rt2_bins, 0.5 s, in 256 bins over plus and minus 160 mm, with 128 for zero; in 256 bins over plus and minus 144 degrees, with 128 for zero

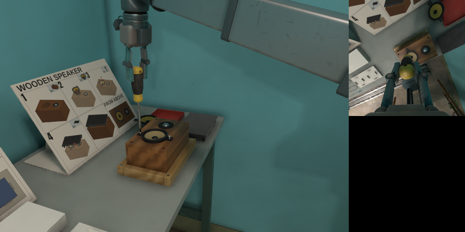R 797 -329 290, 8 -4 -100, -46 -89 0, 32. Base. Camera 438 286 466, 34 -85 -40, -93 -37 -1

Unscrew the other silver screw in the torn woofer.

0 128 127 128 128 128 185 193 128 128 128
